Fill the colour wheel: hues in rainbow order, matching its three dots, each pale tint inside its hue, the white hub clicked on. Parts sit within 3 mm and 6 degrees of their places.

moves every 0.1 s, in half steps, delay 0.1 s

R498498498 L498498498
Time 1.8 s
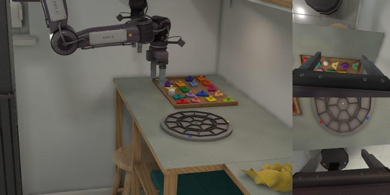C518 R515617655500600500522500402110e430572628 L496611766500600500478500598110e432514791

B500500498
B500501491
B500503483
B500505474
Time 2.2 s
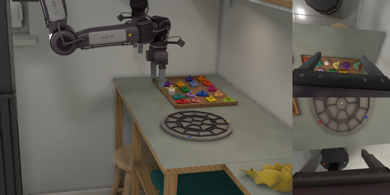C518 R515617653500600500520500402110e430571627 L498611765500600500480500598110e433514791

R498500498 B500506466
B501506458
B501507451
B501509445
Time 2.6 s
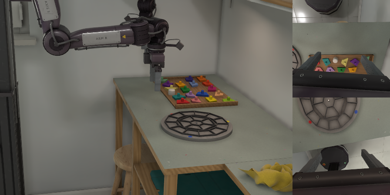C518 R512617642500600500509500400110e425571626 L507611754500600500491500600110e445514788

B501510439
B501511433
B501512429
B501512426
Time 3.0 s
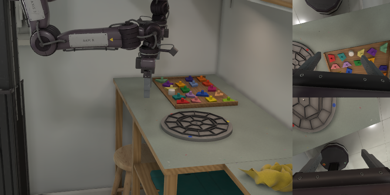C518 R503617623500600500489500401110e416571624 L521611734500600500511500599110e466514780

B501512423
B501512421
B501513421
B502513420
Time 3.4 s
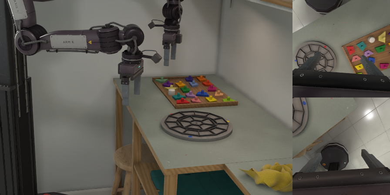C518 R488617602500600500465500406110e403571624 L532611706500600500534500594110e489514764

B502513421
B501512424
B501512426
B501511430
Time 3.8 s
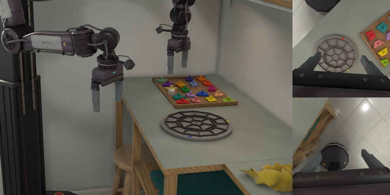C518 R469617586500600500444500417110e392571628 L537611676500600500556500583110e509514742

B501510434
B501509440
B501509445
B500508452
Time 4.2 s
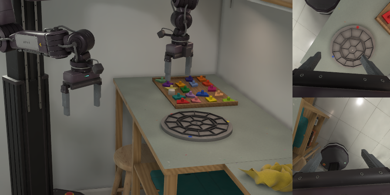C518 R450617576500600500429500430110e382571633 L534611651500600500571500570110e521514721

B500507460
B500505468
B501504476
B500503484
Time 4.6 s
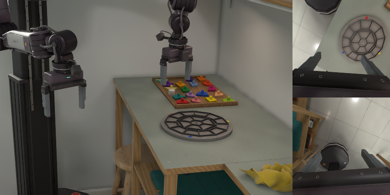C518 R438617572500600500421500439110e377571637 L531611637500600500579500561110e526514706

B500501492
hold
hold
hold
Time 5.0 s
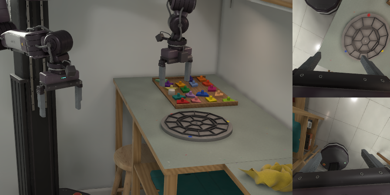C518 R436617572500600500420500441110e376571638 L530611634500600500580500559110e527514703

hold
hold
R498504500
R498510500e503510494 Le501508496
R498514502e505518497 L496496501e500512498
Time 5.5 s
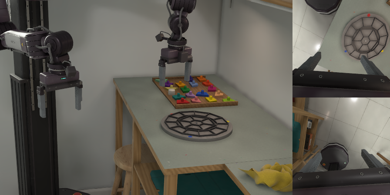C518 R436618572500600500420500441110e376571638 L530611634500600500580500559110e527514703

R498518502e505522497 Le502514498
R496522501e503522494 Le502514498
R496526501e503526494 Le502518498
R498530500e503530494 L498496500e502520498
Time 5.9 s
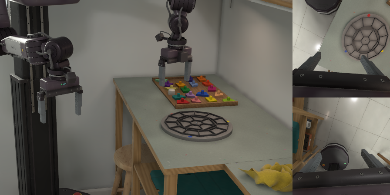C518 R436623572500600500420500441110e376576638 L530611634500600500580500559110e527517704

R498534500e503536494 Le502524498
R496536499e503538496 Le502524498
R498536502e503538496 Le502526498
R498538502e503538496 Le502526498
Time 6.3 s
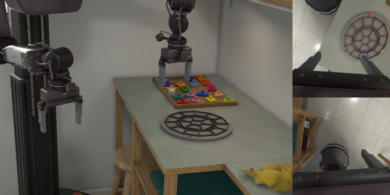C518 R436631572500600500420500441110e376584638 L530611634500600500580500559110e528522705

R498540502e503538494 Le502526498
R496542501e501538494 Le501524496
R496542499e501538494 Le501518496
R498542500e501538494 Le501508494
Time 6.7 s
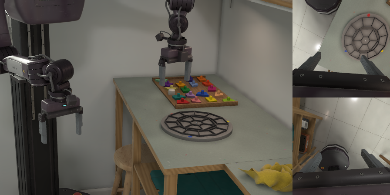C518 R436640572500600500420500441110e376593638 L530611634500600500580500559110e528527706

R498540500e503538494 Le501502494
R498538502e503538496 Le501502494
R498536502e503538496 Le499504494
R498534502e505538497 Le499506494
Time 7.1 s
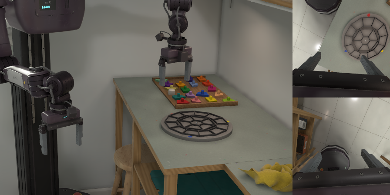C518 R436650572500600500420500441110e376602638 L530611634500600500580500559110e529528706

R498530500e505538497 L498500502e499508494
R498526500e505534497 Le497508493
R498522502e503526496 Le497504493
R498518502e503518496 Le497502493
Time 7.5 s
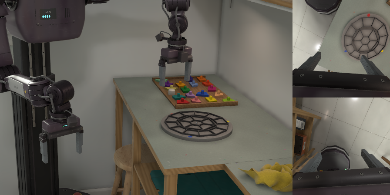C518 R436656572500600500420500441110e376610638 L530611634500600500580500559110e529530707

R496514501e503514494
R498510500e503510494 L496500501
R498506500
hold
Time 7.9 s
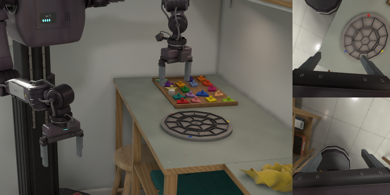C518 R436659572500600500420500441110e376614638 L530611634500600500580500559110e528531707

hold
hold
L502506523500494500460e499490514
L507514548500486500460e501488541
L511518571500480500460e498488555
